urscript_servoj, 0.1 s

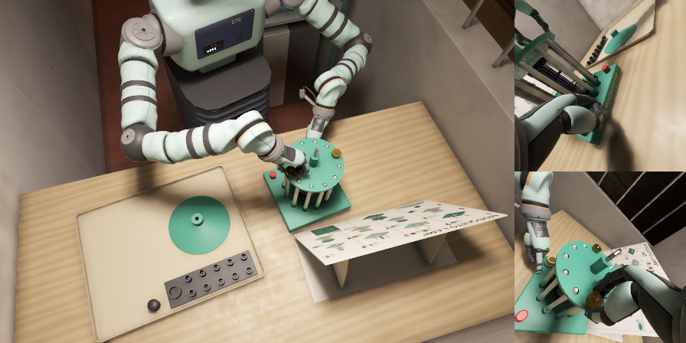R joints 83 44 -44 90 105 -90 30, 573 -50 200, -1 -1 -100, 57 82 -1, 23, tips 13 21 104, 20 57 105, 5 57 105. L joints 42 47 -35 122 73 -83 41, 464 104 35, 3 -4 -100, -70 72 -5, 0, tips 28 -66 80, 24 -92 102, 4 -34 54. Torso joints 189. Base. Camera 905 -325 1000, -41 22 -89, 49 87 -1
servoj([1.4422, 0.7614, -0.7736, 1.5755, 1.8356, -1.5675, 0.5263]) # right
rq_move(182) # right
set_thumb([0.013, 0.021, 0.104]) # right
set_index([0.020, 0.057, 0.105]) # right
set_middle([0.005, 0.057, 0.105]) # right
servoj([0.7313, 0.8167, -0.6055, 2.1295, 1.2764, -1.4553, 0.7110]) # left
rq_move(255) # left
set_thumb([0.028, -0.066, 0.080]) # left
set_index([0.024, -0.092, 0.102]) # left
set_middle([0.004, -0.034, 0.054]) # left
set_torso([0.189])
set_base([0.000, 0.000, 0.0000])

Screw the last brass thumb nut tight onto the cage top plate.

servoj([1.4458, 0.7626, -0.7769, 1.5771, 1.8282, -1.5667, 0.5437]) # right
rq_move(239) # right
set_thumb([0.013, 0.025, 0.104]) # right
set_index([0.020, 0.053, 0.105]) # right
set_middle([0.005, 0.053, 0.105]) # right
servoj([0.7501, 0.8103, -0.6350, 2.1036, 1.2897, -1.4933, 0.7253]) # left
set_thumb([0.027, -0.065, 0.080]) # left
set_index([0.021, -0.074, 0.106]) # left
set_base([0.000, 0.000, 0.0001])
